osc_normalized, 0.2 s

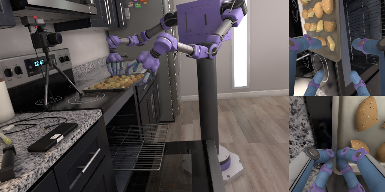R 482 -547 422, 5 0 -100, 93 -36 5, 3, tips 0 -13 178, 10 1 178, 0 10 178, -11 -2 179. L 730 -86 481, 10 -75 -66, -83 30 -47, 95, tips 0 58 179, 57 0 179, 0 -57 179, -57 0 179. Camera 1641 785 712, -71 -65 -27, -64 76 -12

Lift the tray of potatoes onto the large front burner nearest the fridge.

[-0.003, -0.148, 0.004, 0.000, 0.000, 0.000, 1.00, 0.000, 0.000, 0.000, 0.001, -0.006, -0.005, 0.000, 0.000, 0.000, 0.000, 0.000, 0.000, -0.028, 0.071, 0.116, 0.000, 0.000, 0.000, -0.02, 0.000, 0.000, 0.000, 0.000, 0.000, 0.000, 0.000, 0.000, 0.000, 0.000, 0.000, 0.000]
